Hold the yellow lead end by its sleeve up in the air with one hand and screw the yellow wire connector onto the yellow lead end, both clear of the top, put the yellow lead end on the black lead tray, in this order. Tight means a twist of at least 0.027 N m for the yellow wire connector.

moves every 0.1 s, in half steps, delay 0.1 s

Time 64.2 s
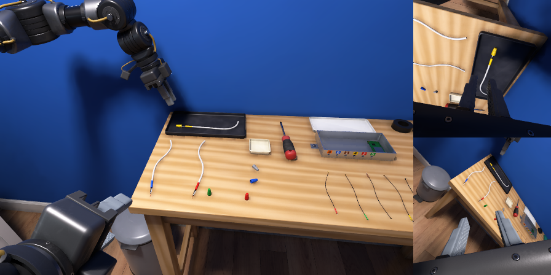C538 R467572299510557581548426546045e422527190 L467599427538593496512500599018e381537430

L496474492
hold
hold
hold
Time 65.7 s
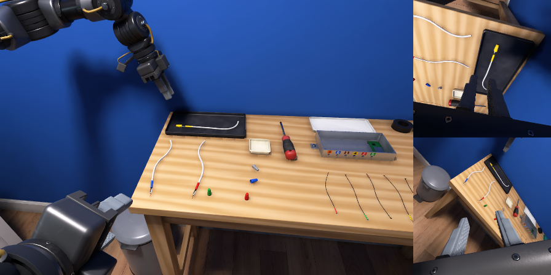C538 R467572299510557581548426546045e422527190 L467595426537593495512500599018e381535430

done
